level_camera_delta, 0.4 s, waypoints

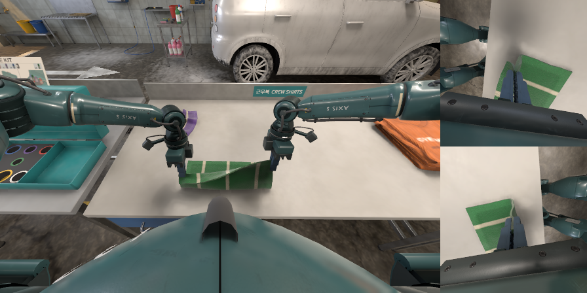R 184 444 308, 0 97 -24, 0 -24 -97, 3. L -134 466 295, 0 97 -24, 0 24 97, 4. Base. Head 0 48. Camera 1392, 0 74 67, 100 0 0

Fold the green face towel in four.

R502523528489500500497 L499517522489500500496 B500500500 E499500
